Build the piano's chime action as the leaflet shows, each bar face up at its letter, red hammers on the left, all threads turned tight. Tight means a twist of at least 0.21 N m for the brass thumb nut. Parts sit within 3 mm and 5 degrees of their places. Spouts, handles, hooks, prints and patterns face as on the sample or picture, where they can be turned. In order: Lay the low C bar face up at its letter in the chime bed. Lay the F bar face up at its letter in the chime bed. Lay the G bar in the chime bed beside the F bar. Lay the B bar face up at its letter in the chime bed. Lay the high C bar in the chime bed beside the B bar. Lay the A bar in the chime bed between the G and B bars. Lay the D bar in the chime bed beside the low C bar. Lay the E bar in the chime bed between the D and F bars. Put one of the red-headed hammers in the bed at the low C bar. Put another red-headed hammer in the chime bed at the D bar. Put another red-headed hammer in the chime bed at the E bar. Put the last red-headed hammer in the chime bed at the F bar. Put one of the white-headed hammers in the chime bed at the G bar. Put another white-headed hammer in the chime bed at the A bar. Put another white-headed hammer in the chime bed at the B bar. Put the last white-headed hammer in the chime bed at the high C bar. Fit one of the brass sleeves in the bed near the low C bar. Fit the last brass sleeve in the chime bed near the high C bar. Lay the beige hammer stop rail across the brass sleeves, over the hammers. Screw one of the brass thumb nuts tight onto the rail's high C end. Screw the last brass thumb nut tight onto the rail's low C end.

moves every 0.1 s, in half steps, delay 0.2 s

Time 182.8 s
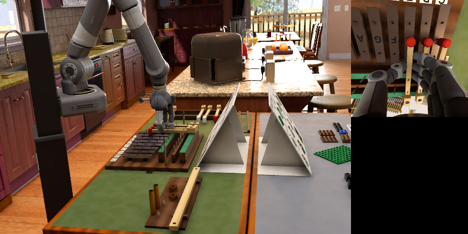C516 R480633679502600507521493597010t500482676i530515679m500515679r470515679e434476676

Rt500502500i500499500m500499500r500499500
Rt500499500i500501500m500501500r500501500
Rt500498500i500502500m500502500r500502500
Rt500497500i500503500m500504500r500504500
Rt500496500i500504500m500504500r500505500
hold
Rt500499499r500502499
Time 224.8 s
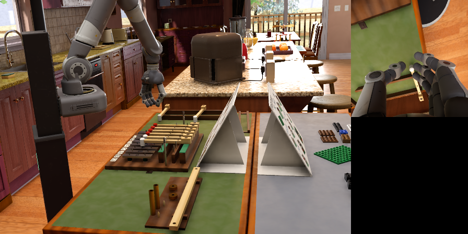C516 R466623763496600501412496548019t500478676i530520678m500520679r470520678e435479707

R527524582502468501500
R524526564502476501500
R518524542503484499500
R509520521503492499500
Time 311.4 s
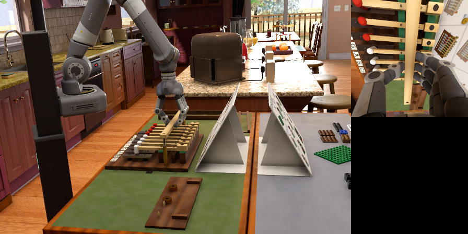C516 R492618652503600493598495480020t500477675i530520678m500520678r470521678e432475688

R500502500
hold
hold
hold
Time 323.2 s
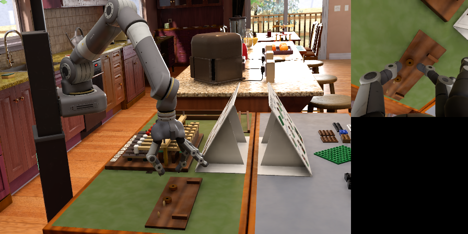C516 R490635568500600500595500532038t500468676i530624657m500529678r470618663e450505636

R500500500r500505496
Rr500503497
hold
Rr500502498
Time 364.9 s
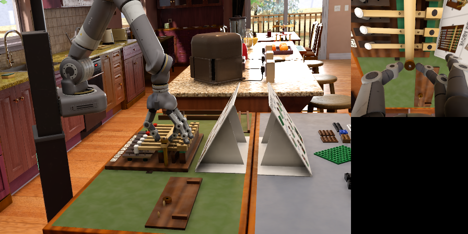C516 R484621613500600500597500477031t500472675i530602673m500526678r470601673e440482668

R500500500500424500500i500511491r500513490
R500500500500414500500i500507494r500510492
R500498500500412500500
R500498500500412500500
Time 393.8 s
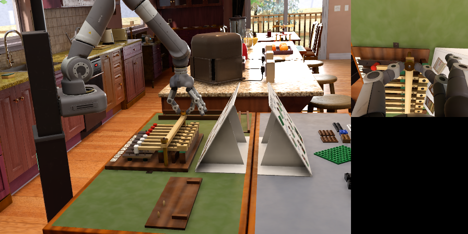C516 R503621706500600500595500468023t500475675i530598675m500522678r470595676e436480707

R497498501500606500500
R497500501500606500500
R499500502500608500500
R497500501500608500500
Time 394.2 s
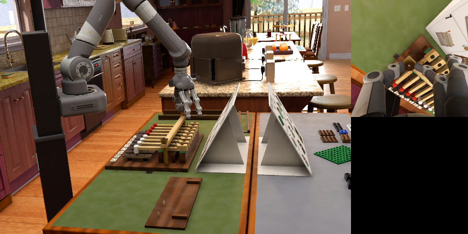C516 R503621706500600500542500409023t500475675i530598676m500522678r470595676e434481715

R497500501500608500500
R499500502500608500500
R499500502500606500500
R497500501500606500500
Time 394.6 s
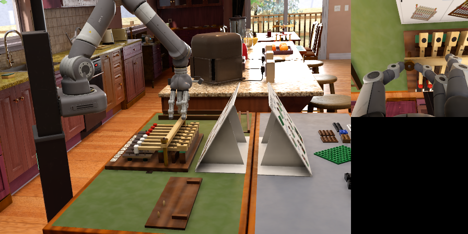C516 R503621706500600500452500413023t500475675i530598676m500522678r470595676e433486727

R497500501500606500500e492536562
R499500502499608502500
R499500502499600502500
R499500502500560500500
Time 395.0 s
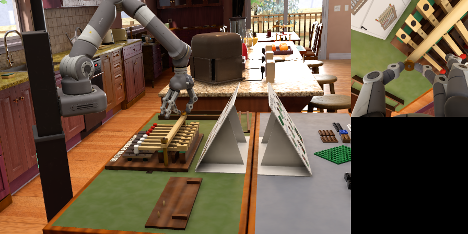C516 R503621706500600500403500476023t500475675i530598676m500522678r470595676e431493740

R499498502500520500500
hold
hold
R499500502500494500500t500509497m500485494
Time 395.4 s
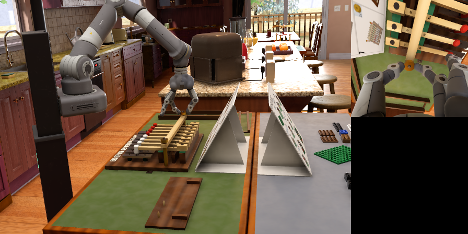C516 R503621706500600500400500504023t500475675i530598676m500522678r470595676e431497745

R499500502500488500500t500503499m500495498
R499498502500472500500t500499500m500501500
R499498502500452500500t500498500m500502500
R498498499502424501500t500497500m500503500
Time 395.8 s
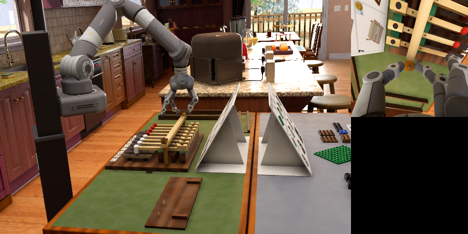C516 R503621706500600500400500498025t500474675i530598676m500523678r470595676e431496744

R499498497502402501500
R500498496500394500500
R501498498500394500500i500511494m500502500r500512494
R499500502500396500500i500516490r500520489
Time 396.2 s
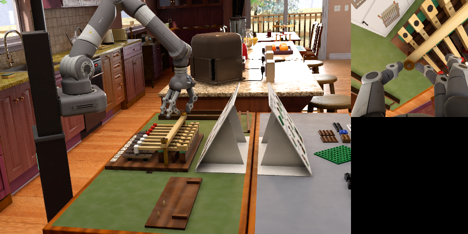C516 R503621706500600500420500440031t500472676i530598676m500526678r470595676e432490736

R500500500501396498500i500520487r500520488
R500498500501394498500t500499500i500514490r500516489
R500498500500394500500i500511491r500511491
R500500500499396502500r500507494
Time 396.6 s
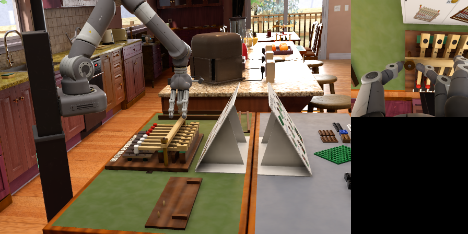C516 R503621706500600500488500401033t500471676i530616664m500527678r470614665e433484724

R500500500500396500500r500504496
R500500500502396501500i500505496
R501498498502396501500
R500500500500396500500i500505496r500501499
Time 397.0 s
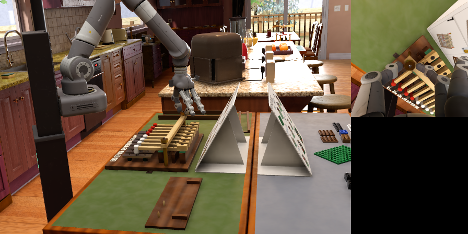C516 R503620706500600500571500429034t500470676i530620661m500527678r470624658e435480713

R500500500500394500500i500502498
R498500499500394500500
R501500498500396500500i500501499
R500500500500396500500
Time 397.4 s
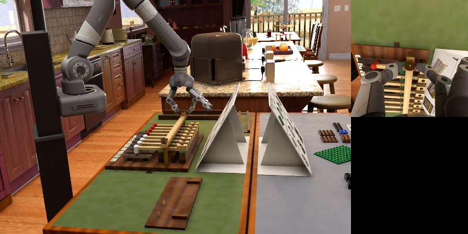C516 R503620706500600500600500493034t500470676i530623658m500527678r470624657e436479707

R500500500500396500500i500503497
R498500499500396500500
R500500500500396500500
R500500500500396500500
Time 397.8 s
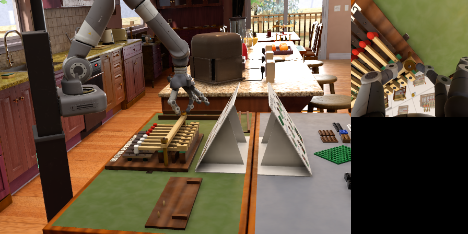C516 R503621706500600500567500574034t500470676i530623659m500527678r470624657e437478698

R500500500499394502500
R500500500499394502500
R500500500502396501500
R500500500502396501500
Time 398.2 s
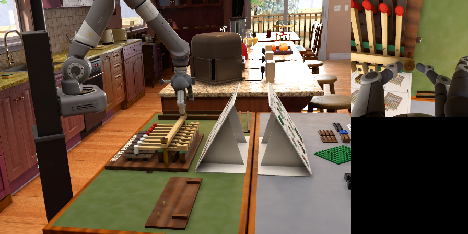C516 R503620706500600499503501600034t500470676i530622659m500527678r470624657e438478694

R501502498500396500500
R500502500500396500500
R500502500500402500500e504502481
R500500500500440500500
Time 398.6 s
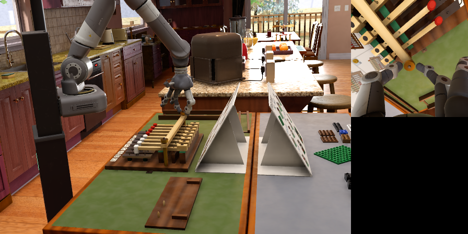C516 R503621706500600500423500564034t500470676i530622659m500527678r470624657e440479686

R500500500500480500500
hold
hold
Rt500504500i500502498m500496500
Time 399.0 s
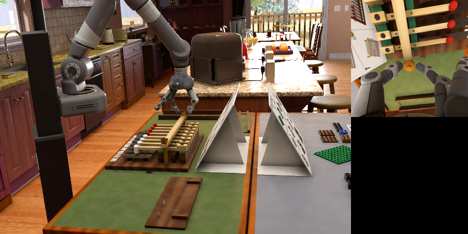C516 R503621706500600500409500541034t500470676i530622659m500527678r470624657e440479685

Rm500495500
R500500500500502500500t500504500m500495500
R500500500500506500500t500504500i500503497m500495500
R500500500500514500500t500502499i500503497m500495498r500499501
R500500500500528500500t500507497i500500499m500488495r500497503
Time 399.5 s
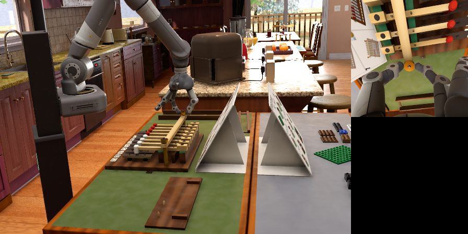C516 R503621706500600500409500542028t500473676i530621660m500524678r470624657e440479685

R500500500500560500500t500512496i500496503m500481492r500494505
R500498500500592500500t500512496i500494505m500481493r500492506
R500498500500606500500t500512496i500494504m500481493r500492506
R500498500500608500500t500512496i500496503r500492506
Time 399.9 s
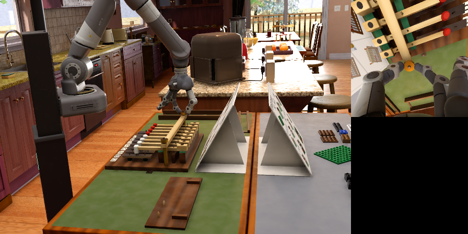C516 R503621706500600500429500571024t500475675i530615665m500522677r470620660e439479688

R500498500500608500500i500496502r500492505
R498500499500606500500i500495503r500492505
R498500499500606500500r500492505
R498498499500608500500i500494504r500493504
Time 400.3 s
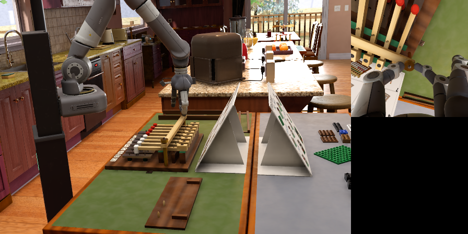C516 R503621706500600500504500600023t500475675i530609669m500522677r470610667e438479694

R498498499500608500500i500494503m500480493r500493504
R498500499500606500500i500496502r500493504
R498500499499606502500
R498498499499608502500i500496502r500494503e495504538
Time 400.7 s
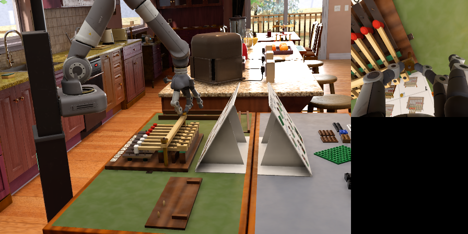C516 R503621706500600500569500572023t500475675i530603673m500522678r470603672e437479698

R498500499500608500500
R498500499500608500500
R498500499500608500500
R497500501500606500500
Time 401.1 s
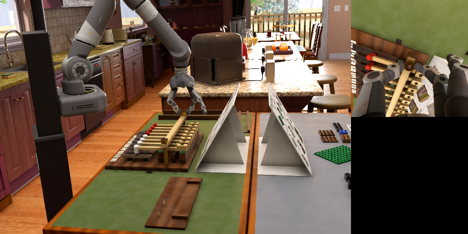C516 R503621706500600500600500499023t500475675i530599675m500522678r470596675e436479706

R497498501499606502500
R497500501499608502500
R497500501500608500500
R497500501500606500500
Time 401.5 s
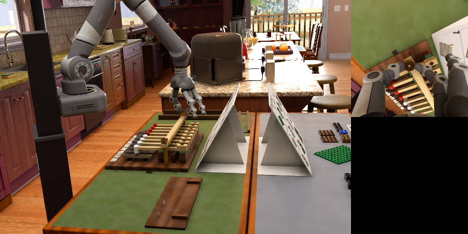C516 R504621706500600500559500419023t500475675i530598675m500522678r470595676e435481715

R497500501500606500500
R497500501499608502500
R496500503499608502500
R499500502500606500500
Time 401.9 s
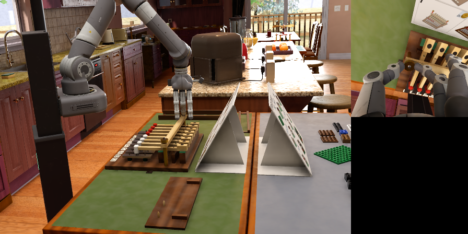C516 R503621706500600500481500402023t500475675i530598675m500522678r470595676e433485724

R497500501500606500500e490530559
R497500501500608500500
R498500503499608502500
R499500502499600502500
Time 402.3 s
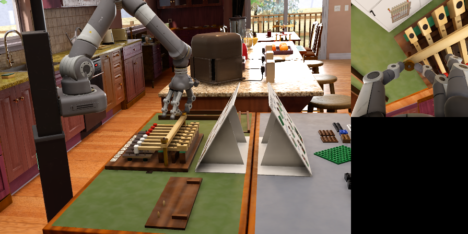C516 R503621706500600501421500439023t500475675i530598675m500522678r470595676e432489733

R499500502500560500500
R499500502500520500500
hold
hold
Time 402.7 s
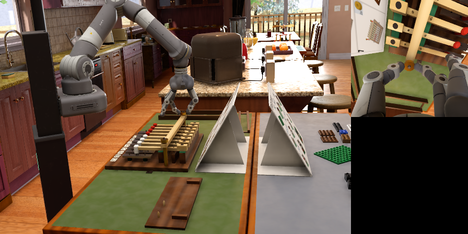C516 R503621706500600500400500503023t500475675i530598675m500521678r470595676e431497745

R499500502500494500500t500509497i500499500m500485494
R499500502500488500500t500503499m500495498
R499498502500472500500t500499500i500501500m500501500
R499498502500452500500t500498500i500501500m500502500
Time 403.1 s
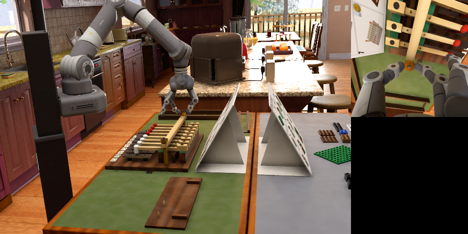C516 R503621706500600500400500502023t500475675i530597676m500522678r470595676e431497744

R500498500500424500500t500497500m500503500
R499498497500404500500
R499498497500396500500
R500500500500394500500i500511494m500502500r500512494
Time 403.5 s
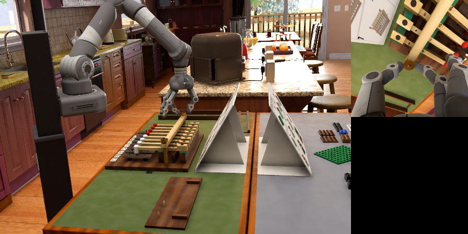C516 R503621707500600500406500467029t500472675i530598675m500524678r470595676e431492739

R500500500500394500500i500515491r500517491
R501498498500396500500i500515490r500517490
R500498500500396500500i500512491m500501500r500516489
R500500500500394500500i500512490r500513490
